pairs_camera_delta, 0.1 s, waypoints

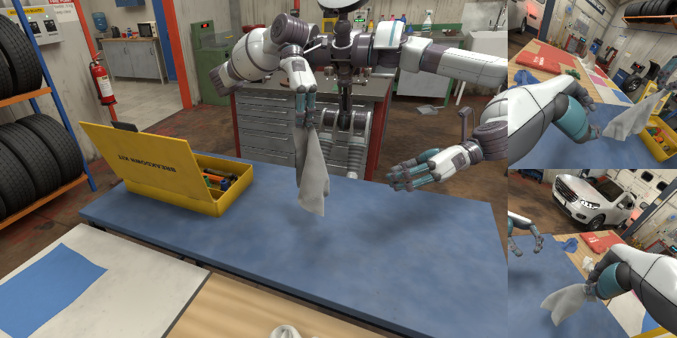R 140 -134 828, 8 89 45, 2 45 -89, 0, tips 22 51 154, 31 66 155, 6 60 155. L 389 13 815, -74 25 63, 50 -42 76, 36, tips 21 -30 153, 30 -86 155, 6 -86 154. Base. Camera 668, -7 -86 -51

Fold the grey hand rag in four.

R: position x=+8 y=-37 z=+4 rotation rx=+0.0 ry=+3.7 rz=+2.3 grip=+1 thumb thumb_x=+1 thumb_y=+22 thumb_z=-8 index index_x=-1 index_y=-14 index_z=-5 middle middle_x=+1 middle_y=-6 middle_z=-3 | L: position x=-8 y=-13 z=+13 rotation rx=+4.0 ry=-10.5 rz=+1.9 grip=-1 thumb thumb_x=+0 thumb_y=+0 thumb_z=+0 | base forward=+0 left=+0 turn_left=+0.0
